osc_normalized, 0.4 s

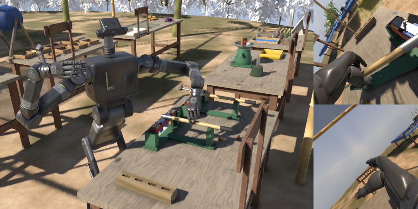R 387 -307 585, 30 95 -1, 92 -28 28, 96, tips 15 -12 123, 21 106 124, 4 106 125, -13 107 122, -28 104 102. L 414 287 144, 12 6 -99, -52 85 -2, 23, tips 15 -21 124, 15 -73 125, 6 -44 70, -10 -41 61, -22 -40 55. Base. Camera 1592 -733 945, -76 50 -41, 56 83 -2

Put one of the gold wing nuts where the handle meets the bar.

[0.000, 0.000, 0.000, 0.000, 0.000, 0.000, -1.00, 0.000, 0.000, 0.000, 0.000, 0.000, 0.000, 0.000, 0.000, 0.000, 0.000, 0.000, 0.000, 0.000, 0.000, 0.000, 0.046, 0.083, 0.248, 0.021, -0.023, 0.056, 0.71, 0.000, -0.043, -0.006, 0.007, 0.041, -0.006, 0.000, 0.006, 0.006, 0.001, -0.010, 0.026, 0.004, 0.004, 0.017, 0.000, 0.000, 0.000]
